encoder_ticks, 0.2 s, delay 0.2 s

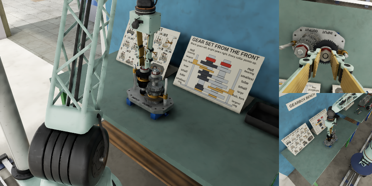R joints -29 30 107 0 43 29, 658 347 247, 0 0 -100, 0 100 0, 29. Torso joints 155. Camera -160 -394 798, 61 57 -55, 69 -73 0
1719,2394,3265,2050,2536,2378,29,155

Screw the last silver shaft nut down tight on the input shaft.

1719,2394,3265,2048,2535,2813,19,155
